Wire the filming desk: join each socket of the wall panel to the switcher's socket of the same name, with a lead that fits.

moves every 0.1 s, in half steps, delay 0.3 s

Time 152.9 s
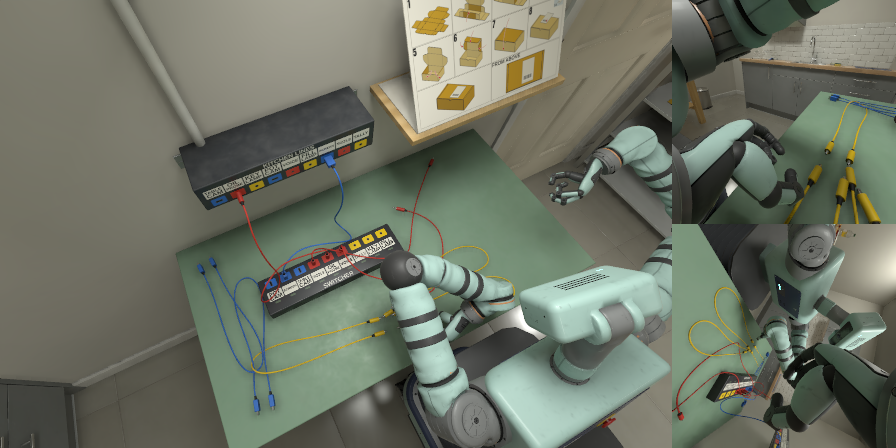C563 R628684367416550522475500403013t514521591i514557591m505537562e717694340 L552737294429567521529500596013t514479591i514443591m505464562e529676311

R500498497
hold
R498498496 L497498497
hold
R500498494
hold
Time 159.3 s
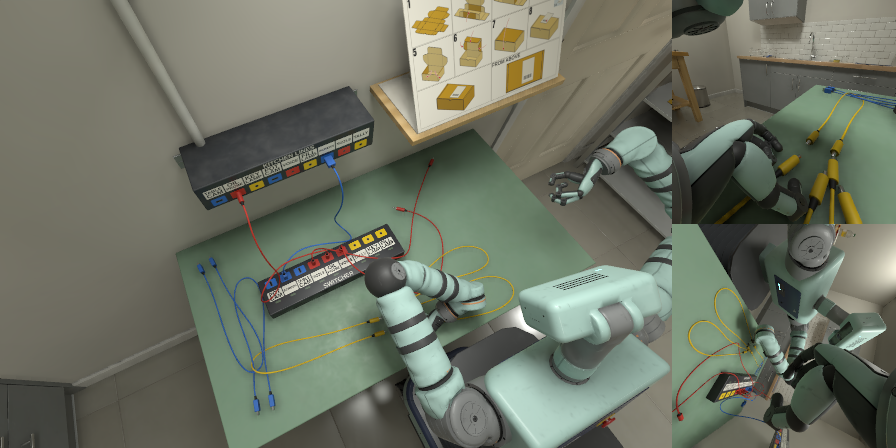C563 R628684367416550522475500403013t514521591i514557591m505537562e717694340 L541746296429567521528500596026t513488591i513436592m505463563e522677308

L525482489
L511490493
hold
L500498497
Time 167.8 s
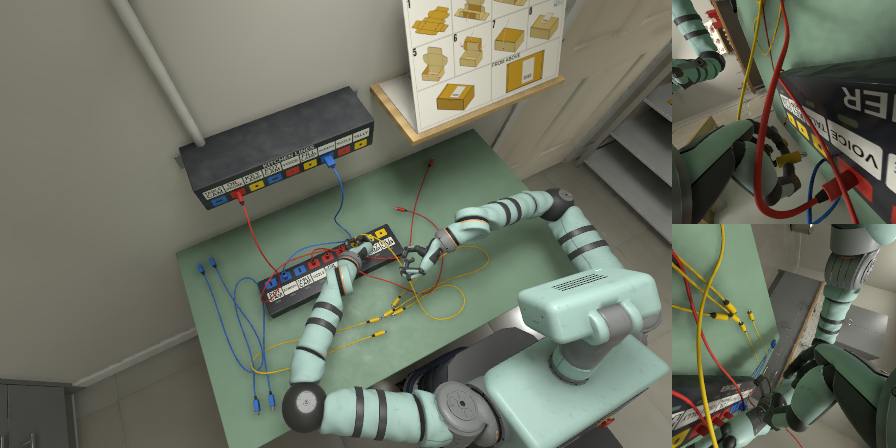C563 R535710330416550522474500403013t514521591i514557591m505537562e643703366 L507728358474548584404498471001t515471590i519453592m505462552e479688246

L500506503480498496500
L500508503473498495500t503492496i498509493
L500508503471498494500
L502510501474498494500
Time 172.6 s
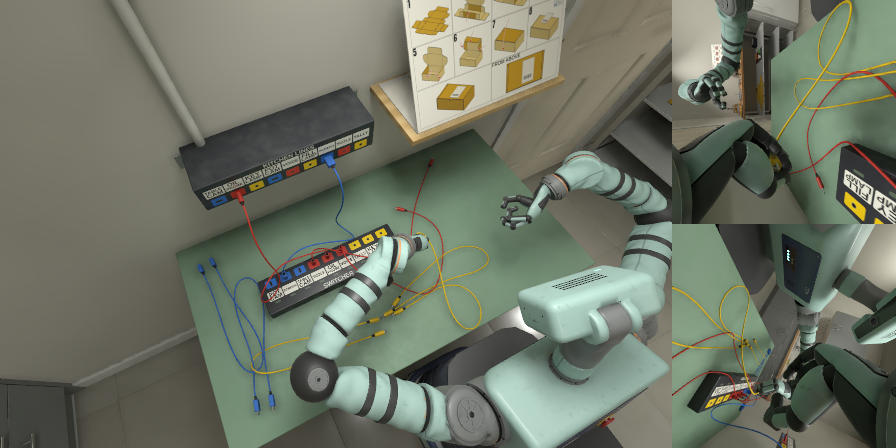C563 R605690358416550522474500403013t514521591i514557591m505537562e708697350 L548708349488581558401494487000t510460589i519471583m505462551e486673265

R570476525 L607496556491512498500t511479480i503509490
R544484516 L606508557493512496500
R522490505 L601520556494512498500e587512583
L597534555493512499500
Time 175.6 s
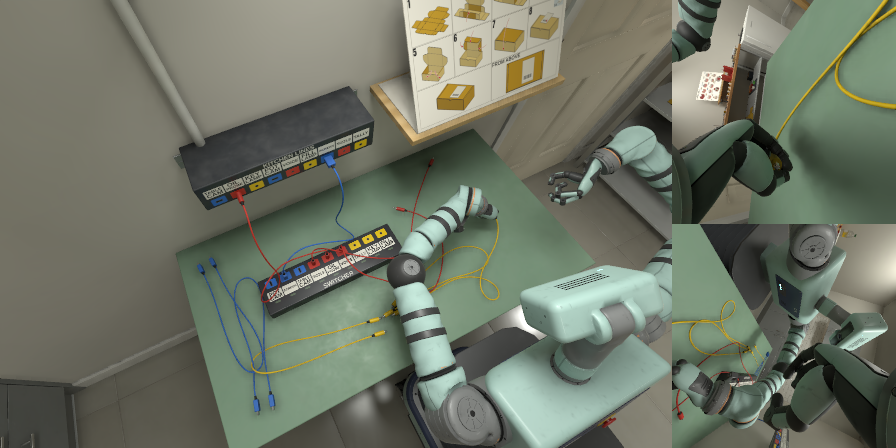C563 R628684367416550522475500403013t514521591i514557591m505537562e718690338 L608743381504591541401497515000t510458590i519471583m505461551e535694315

L498502496
hold
hold
hold
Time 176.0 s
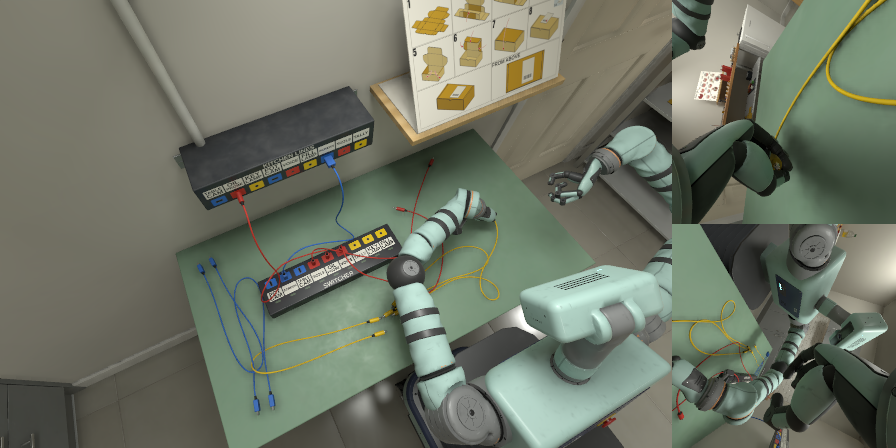C563 R628684367416550522475500403013t514521591i514557591m505537562e718690338 L608746381504591540401497515000t510458590i519471583m505461551e535696315

Lt508488491i501500500m500501502
Lt505505502i497484510m500501503
Lt501527507i495465513m500504507
Lt500534506i494457512m500502510
Lt502531504i495458508
Lt503520500i498480501m500499505
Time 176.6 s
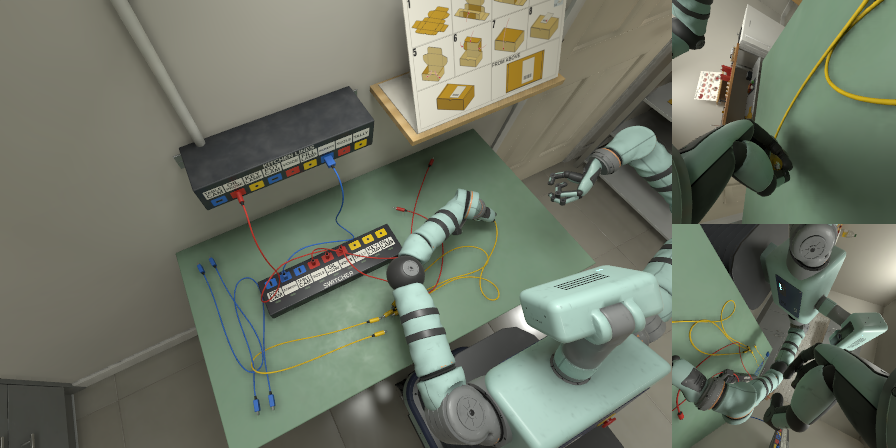C563 R628684367416550522475500403013t514521591i514557591m505537562e718690338 L608747381504591540401497515000t509459591i518468586m505462553e535696315

Lt503509499
hold
hold
hold
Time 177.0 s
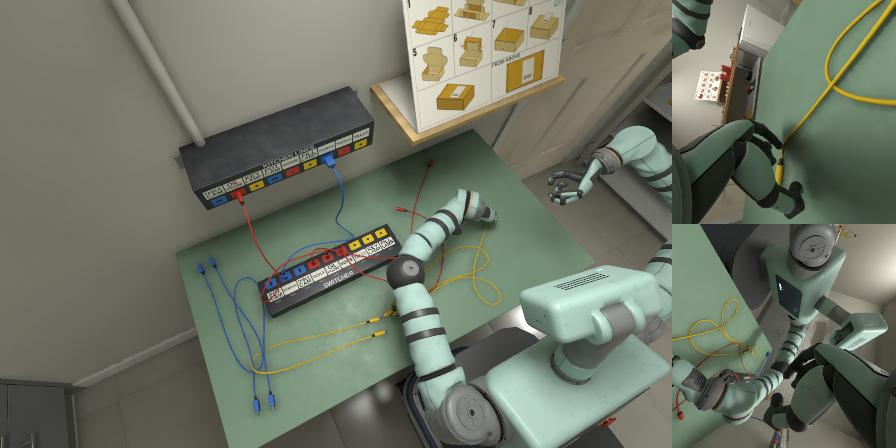C563 R628684367416550522475500403013t514521591i514557591m505537562e718690338 L608747381504591540401497515036t511493596i512425596m505463562e535696315

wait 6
L500490497t500496495i500506495
L500482497t501489495i501512495
L498472496t501489496i501512496
L498462493t501488498i501510499
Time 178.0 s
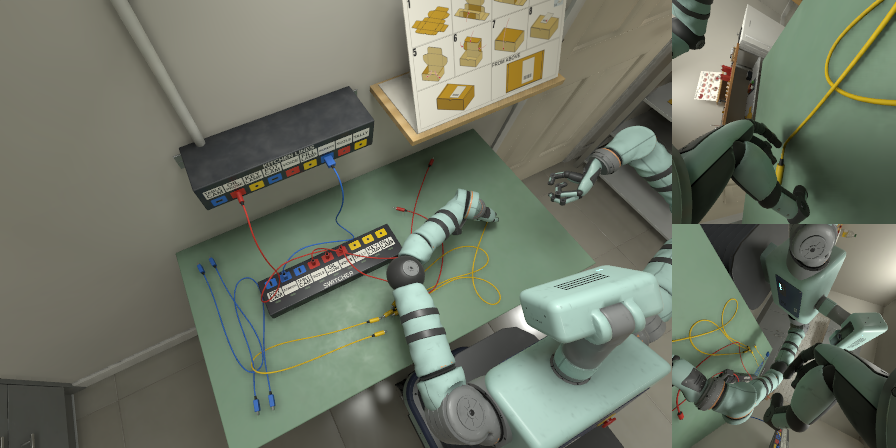C563 R628684367416550522475500403013t514521591i514557591m505537562e718691338 L608746381504591540401497515038t513495596i512426596m505463562e535696315

L497452485t501496499
L494448476t500498499i501505499
L489448470
L486450467i500502500
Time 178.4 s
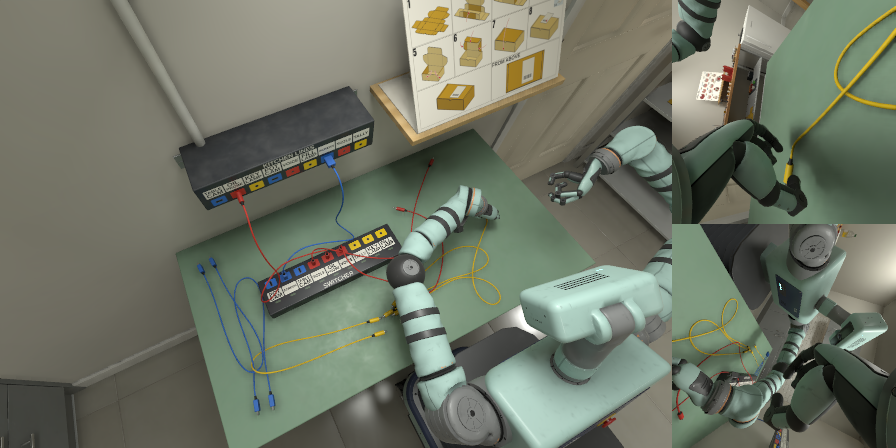C563 R628684367416550522475500403013t514521591i514557591m505537562e718690338 L608740381504591541401497515019t514483591i514439592m505463562e534691315

L489462473t500497500
L493476481
L496488489t500499500i500503499
Lt501495498i501507497m500500498
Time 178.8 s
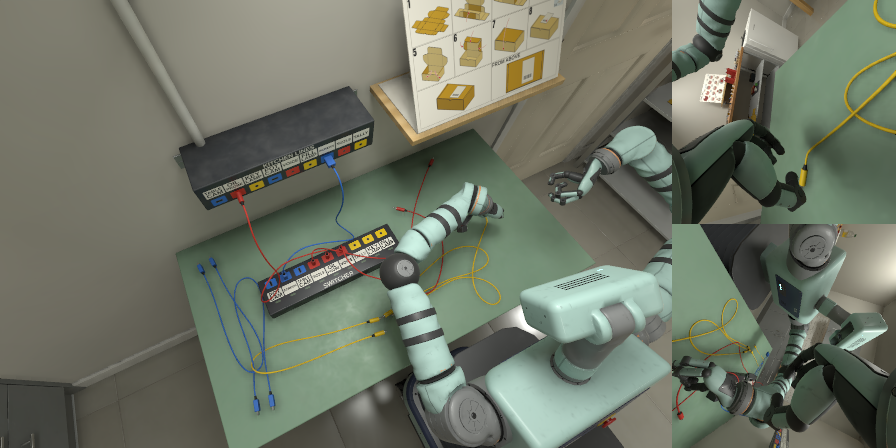C563 R628684367416550522475500403013t514521591i514557591m505537562e718691338 L605729375503591541401497515017t514482590i514443591m505463562e528684312

Lt500499500i500501500m500501500
Li500498501m500500501
L500494497t500501501m500500501
R501498496503496497500 L497486495
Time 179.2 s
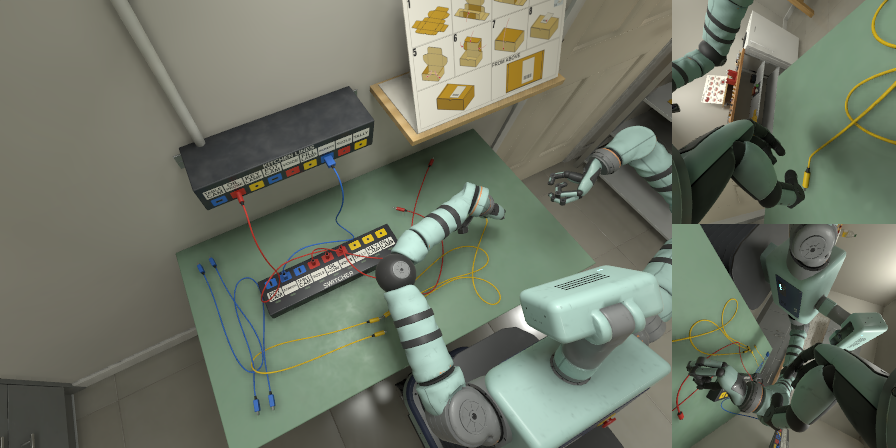C563 R628684367416550522475500403013t514521591i514557591m505537562e718691338 L605728373504591541401497515011t514478590i515447590m505463561e527683312

R500500497506494492500 L491474489503502500500
R497504497516488484500 L474456481507504498500
R494508498524480478500 L456440468511504496500
R492514501529474472500 L434432455515506494500
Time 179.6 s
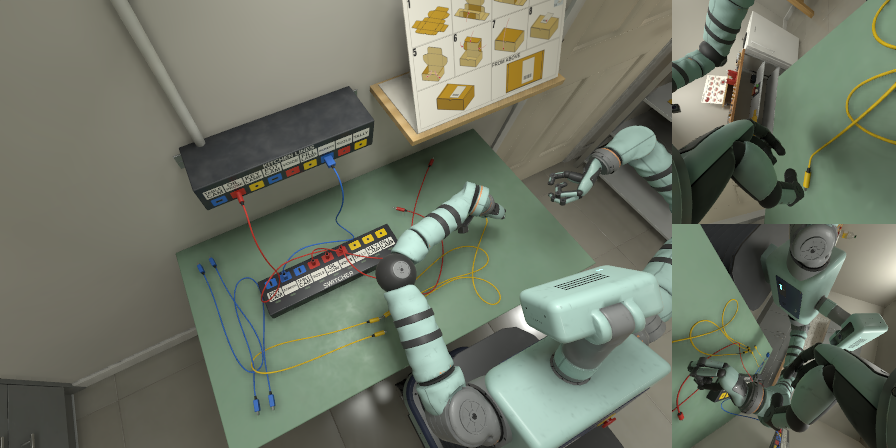C563 R628684367416551521477502403013t514521591i514557591m505537562e717690339 L604726373504591541401497515013t514479590i515443592m505463562e526682311

R490518502534470466500 L417432443518508494500
R489520501538468461500 L407440437516510493500
R487524503541466461500 L402446433516510493500
R487528503542464459500 L400452432515508494500
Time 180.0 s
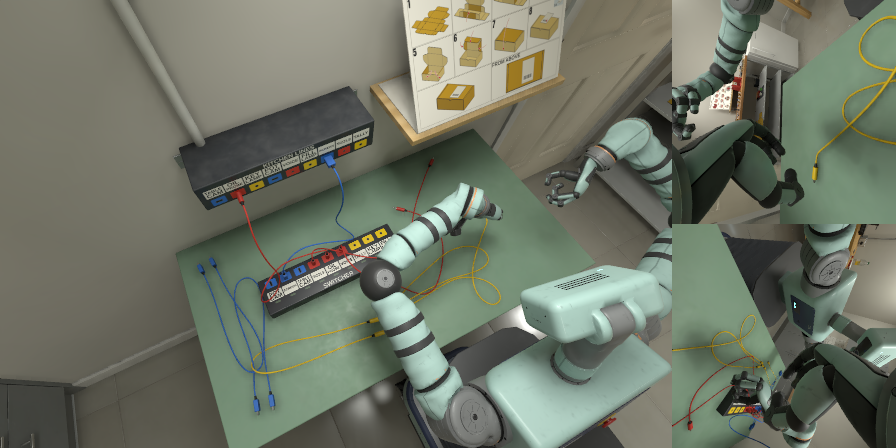C563 R627688368423562518496523403013t514521591i514557591m505537562e709688348 L593713365508586550402499519013t514479590i515443592m505463562e510677300

R487530503543464458500 L400456432514508496500
R488532505544462456500 L399460431515508494500
R488536505544462456500 L397464429515508494500
R485540506543464458500 L396468431514508496500
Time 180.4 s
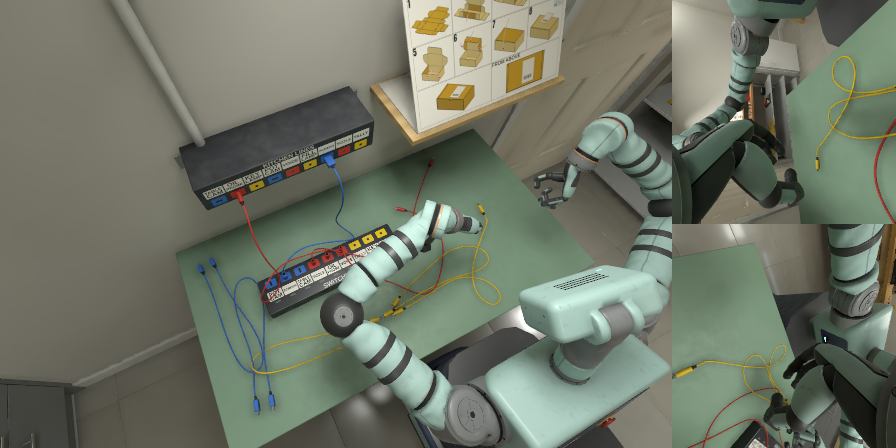C563 R625695369439577521532548418013t514521591i514557591m505537562e698683354 L572702351516579560403500525013t514479590i515443592m505463562e491678279

R485542506543464458500 L398468432514508496500
R488542505543462458500 L399470434515508494500
R489544507543462458500e455466507 L401472435515510494500
R489548507545464459500e451460503 L405472436515510494500
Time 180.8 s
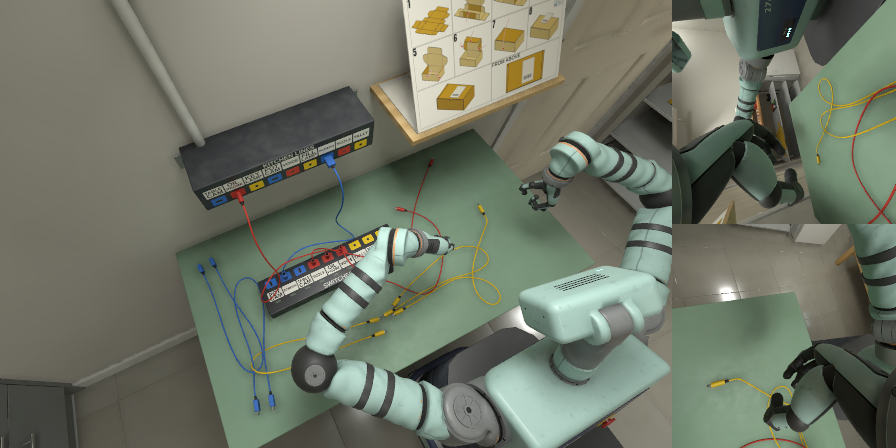C563 R622704371458584533569554451013t514521591i514557591m505537562e689675357 L550694336522570568405500530013t514479590i515443592m505463562e481681253

R489548507545464459500e445456501 L412474440515508494500
R491548508542464459500e438456500 L423476449515508494500
R494550508538466461500e426460498 L434478458515508494500
R495550509533470467500e423470498 L453482469511506496500
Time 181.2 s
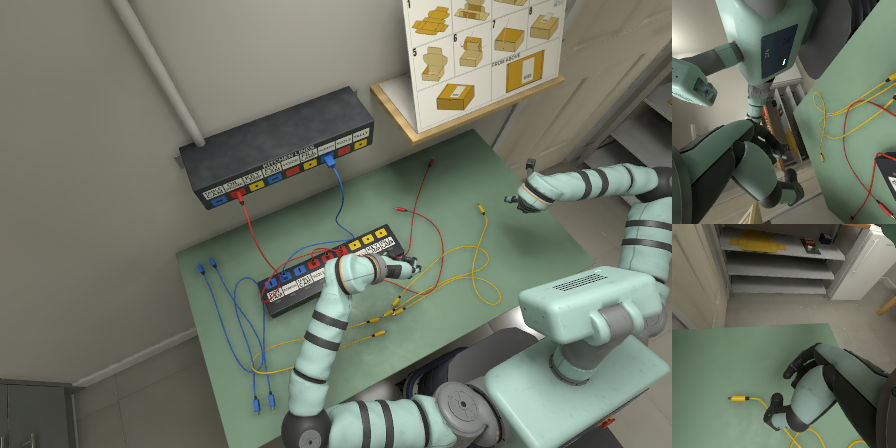C563 R619715374472581552592537491013t514521591i514557591m505537562e678667358 L528688322530560574407500537013t514479590i515443592m505463562e482679229

R497552510526476472500e426482501 L473488480507504498500
R499554510518484481500e431494502 L489494491504502498500
R501552511511492491500e444510505
R501538508e468512507
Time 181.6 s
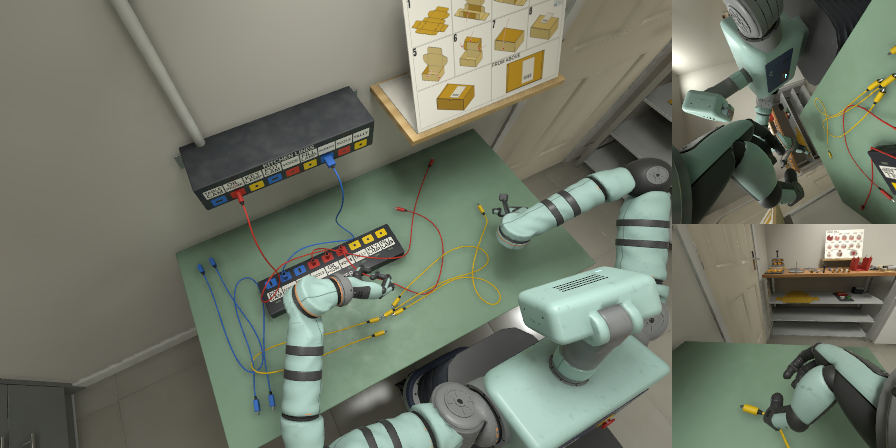C563 R617726377478570568597508522013t514521591i514557591m505537562e662659357 L516684314535551578409500541013t514479590i515443592m505463562e485675220

R502524504e484516507
R503510500e495512506
hold
L501496498
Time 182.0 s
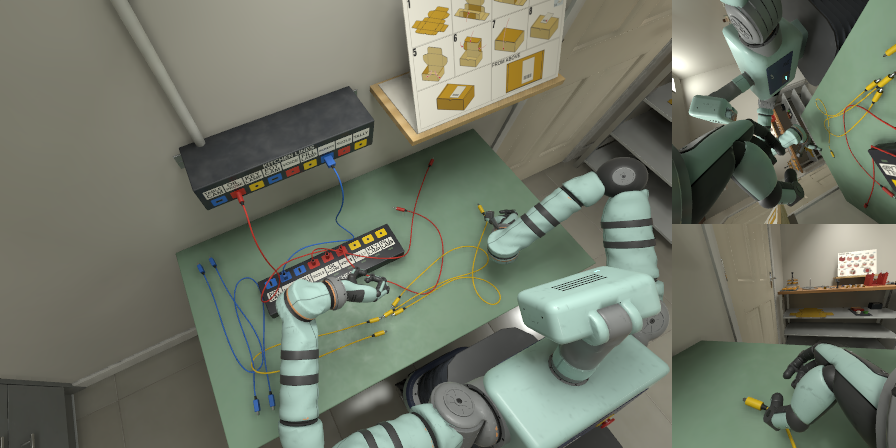C563 R617737379479567571596500528013t514521591i514557591m505537562e653661358 L515684313536550579409500542013t514479590i515443592m505463562e485675220

R503498500
hold
hold
R503498500 L506498500
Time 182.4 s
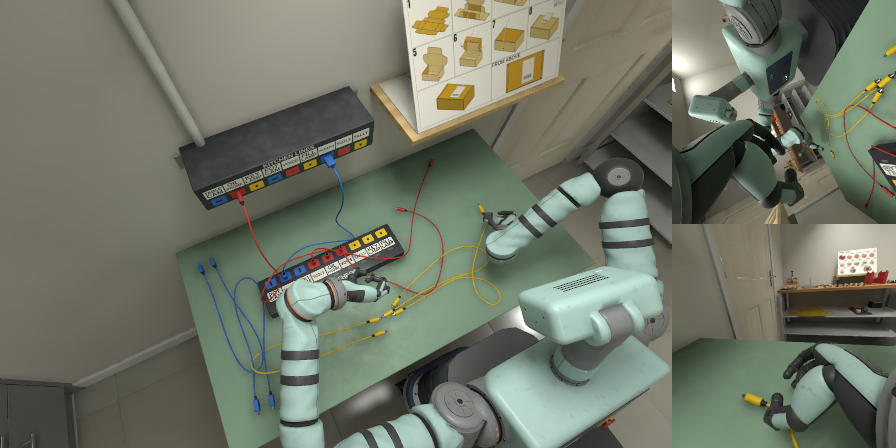C563 R617737379479567571596500528013t514521591i514557591m505537562e653662358 L515683313536550579409500542013t514479590i515443592m505463562e485675220

R504496501 L507498501
R506496502 L506498500
hold
hold
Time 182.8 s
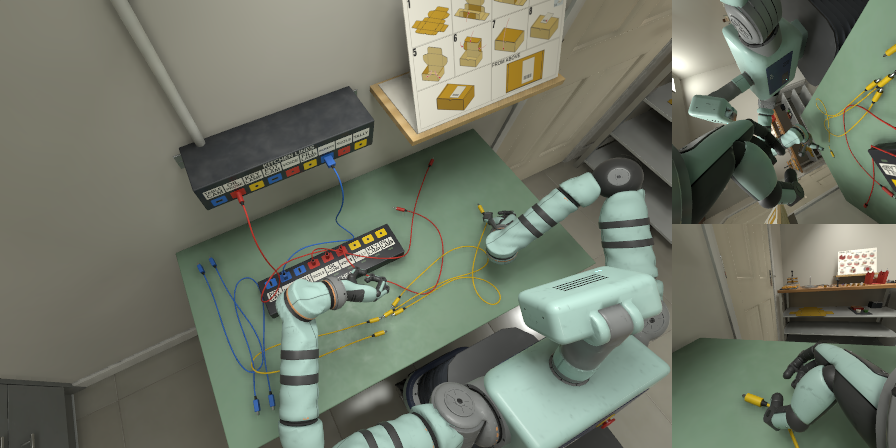C563 R617738379479567571596500528013t514521591i514557591m505537562e654662358 L515684314536550579409500542013t514479590i515443592m505463562e485675220

R499504507
R497512516
R494520529500502500500
R492528538
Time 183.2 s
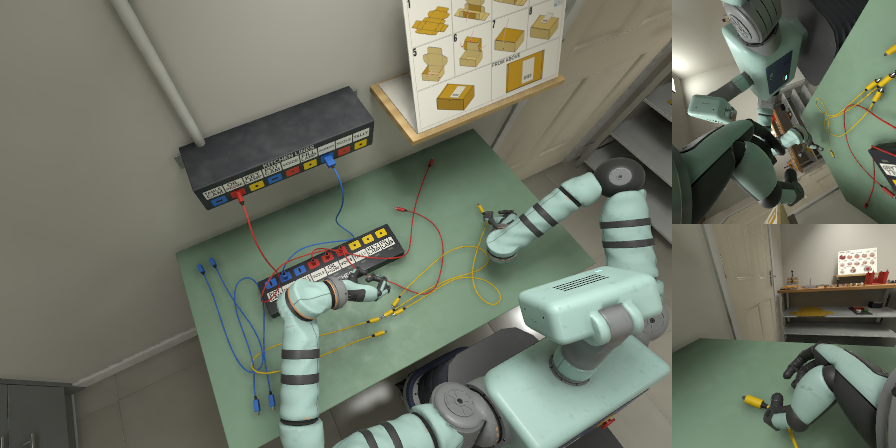C563 R617738380479567571596500528013t514521591i514557591m505537562e654662358 L515684314536550579409500542013t514479590i515443592m505463562e485675220

R492532540500502500500
R493530536
R495526525
R500522513
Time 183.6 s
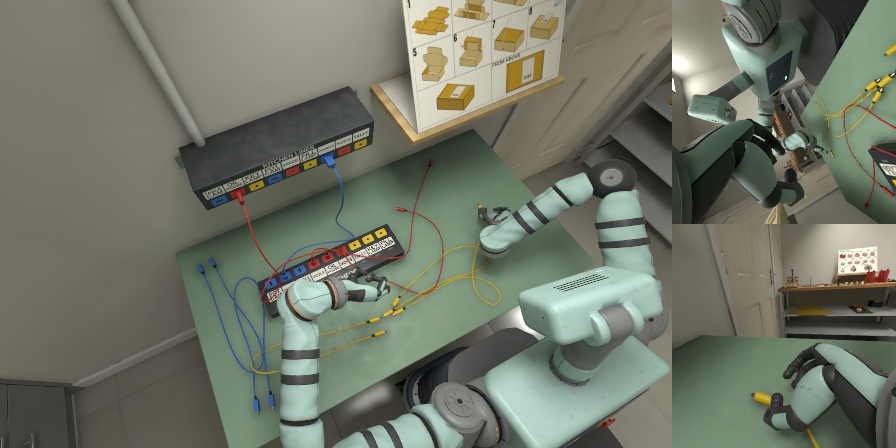C563 R615743387480567571596500527013t514521591i514557591m505537562e652668361 L515684314536550579409500542013t514479590i515443592m505463562e485675220

R500516506500500500500
R502508501
R503502500
hold
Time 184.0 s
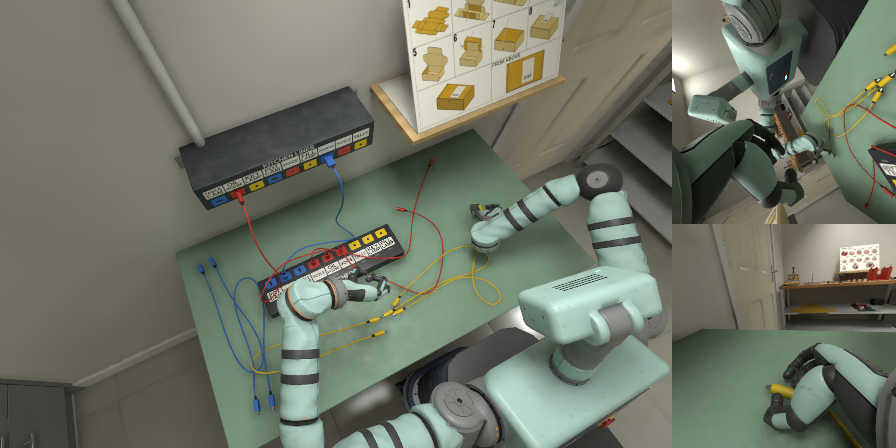C563 R614750392481567571597500526013t514521591i514557591m505537562e650672362 L515684314536550579409500542013t514479590i515443592m505463562e485675220

hold
Rt500505500i500495500
hold
hold
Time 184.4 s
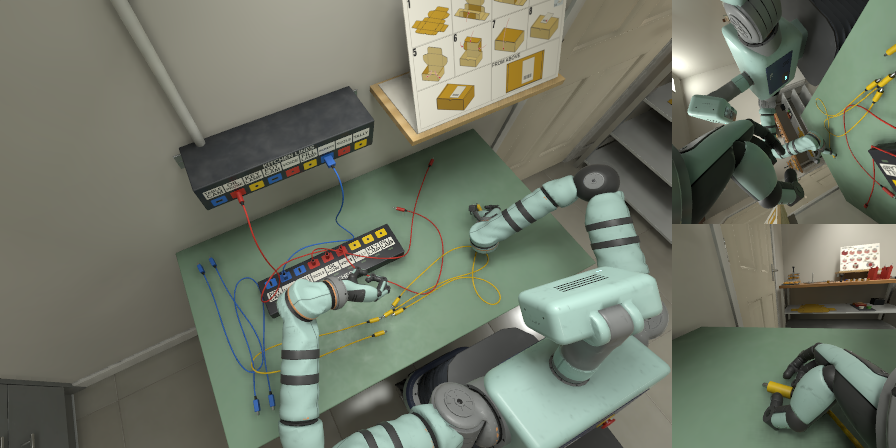C563 R613750392481567571597500526013t515521591i514557591m505537562e650672363 L515684314536550579409500542013t514479590i515443592m505463562e485675220

Rt499498499i500495500
Ri501495500
hold
Ri501495500
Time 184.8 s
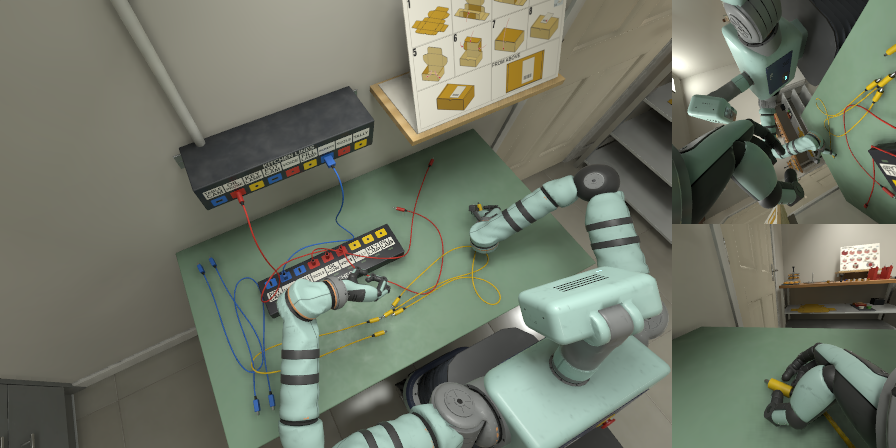C563 R614750392481567571597500526008t515524591i515552591m505537562e650672363 L515684314536550579409500542013t514479590i515443592m505463562e485675220

Ri500495500
Ri500495500
Rt500499501i500497500
Rt500505499i501496497m500500499
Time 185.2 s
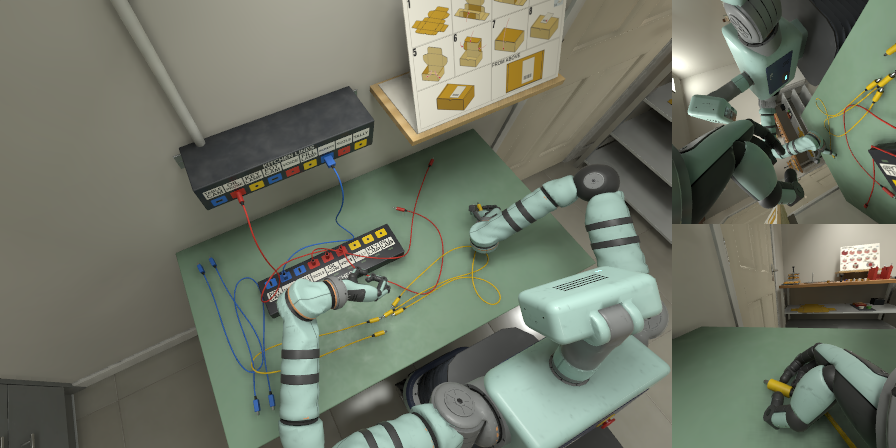C563 R614751392481567571597500526007t515522590i516547592m505537562e650672363 L515684314536550579409500542013t514479590i515443592m505463562e485675220

Rt501510498i502493495m500500497
Rt500509497
Rt501510497i501491495m500500497
Rt500511495i499489493
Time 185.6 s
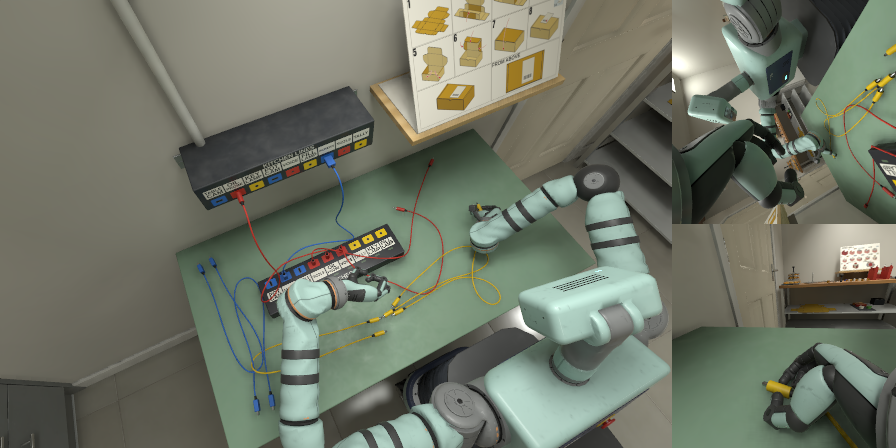C563 R614751392481567571597500526004t515524590i517544591m505537561e650672363 L515684314536550579409500542013t514479590i515443592m505463562e485675220

Rt501513493i500487491m500500497
Rt501515492i502485489
Rt501516491i503484488m500500498
Rt501517490i504483486m500500498
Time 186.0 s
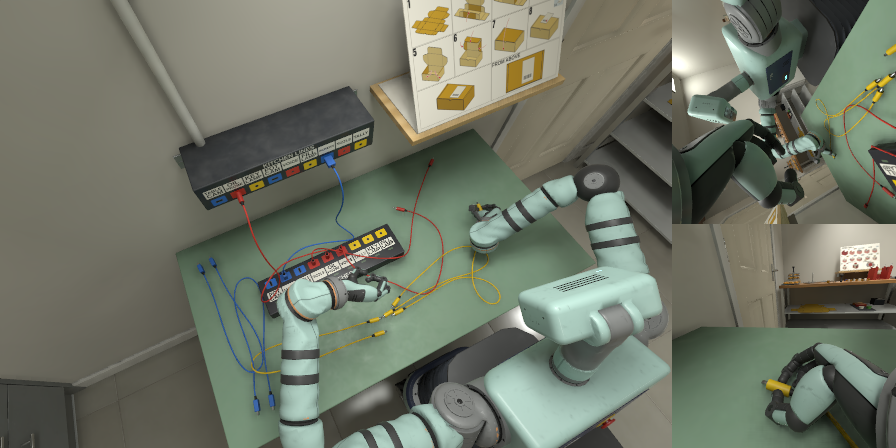C563 R614750392481567571597500526004t515525591i516545592m505538559e650672363 L515684314536550579409500542013t514479590i515443592m505463562e485675220

Rm500500498
Ri504482486m500500498
Rm500500498
hold
